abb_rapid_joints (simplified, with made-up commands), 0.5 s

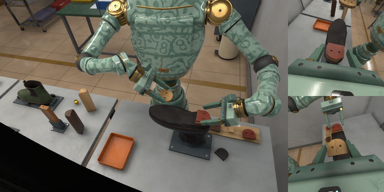R joints 66 27 -60 110 -119 71 -34, 433 55 338, 7 79 -61, 100 -8 1, 62. L joints 38 48 -26 90 -103 104 -104, 456 225 262, -7 -84 -55, -100 8 0, 71. Torso joints 394. Base. Camera 930 153 887, -63 -24 -74, -24 97 -11
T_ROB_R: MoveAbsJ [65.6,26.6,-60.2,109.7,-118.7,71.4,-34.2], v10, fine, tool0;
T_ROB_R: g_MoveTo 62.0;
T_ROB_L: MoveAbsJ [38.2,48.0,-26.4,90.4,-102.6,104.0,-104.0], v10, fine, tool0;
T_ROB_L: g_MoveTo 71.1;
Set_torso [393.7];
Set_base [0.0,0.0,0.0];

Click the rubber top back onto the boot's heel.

T_ROB_R: MoveAbsJ [65.6,26.6,-60.2,109.7,-118.6,71.4,-34.2], v10, fine, tool0;
T_ROB_R: g_MoveTo 51.0;
T_ROB_L: MoveAbsJ [34.0,55.7,-20.2,85.7,-97.9,102.9,-106.7], v200, fine, tool0;
Set_base [0.0,0.1,0.0];
